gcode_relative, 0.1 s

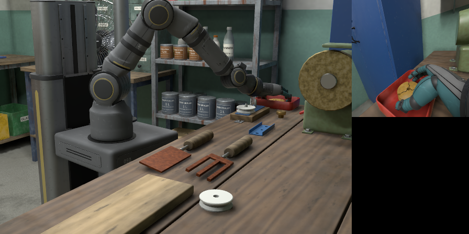R 363 476 26, -24 77 -59, 93 36 11, 61, tips 12 4 105, 18 75 105, 3 79 105. Base. Camera 1025 -797 312, -64 73 -25, 75 66 0

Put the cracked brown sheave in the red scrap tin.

G91 G1 X1.1 Y-3.3 Z12.2 A0.0 B0.0 C-0.2 S70.7
M100 (index) 0.2 -1.6 0.2
